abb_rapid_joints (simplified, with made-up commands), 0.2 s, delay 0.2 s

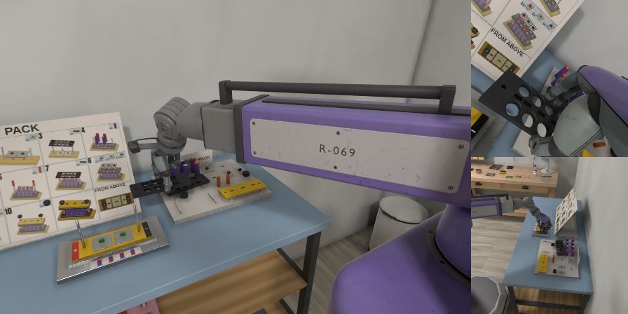R joints -27 85 54 -21 -54 36, 639 252 948, 0 0 -100, 100 -3 0, 51, tips 16 14 122, 24 80 123, 6 80 123, -8 28 67, -17 30 58. Torso joints 691. Base. Camera -9 408 1317, 79 -45 -42, -50 -87 0
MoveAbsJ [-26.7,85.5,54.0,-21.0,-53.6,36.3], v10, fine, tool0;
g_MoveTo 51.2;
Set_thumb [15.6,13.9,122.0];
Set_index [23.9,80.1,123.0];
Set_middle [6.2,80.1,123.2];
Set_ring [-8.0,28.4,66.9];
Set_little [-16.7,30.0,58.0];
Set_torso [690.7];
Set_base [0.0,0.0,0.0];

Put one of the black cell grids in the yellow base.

MoveAbsJ [-36.3,88.2,84.0,-25.2,-59.8,45.5], v600, fine, tool0;
g_MoveTo 36.5;
Set_thumb [16.4,27.9,119.5];
Set_index [23.5,73.1,123.1];
Set_middle [6.0,71.8,121.7];
Set_ring [-8.0,28.5,63.6];
Set_little [-16.4,30.8,57.5];
Set_base [0.2,-0.1,0.0];
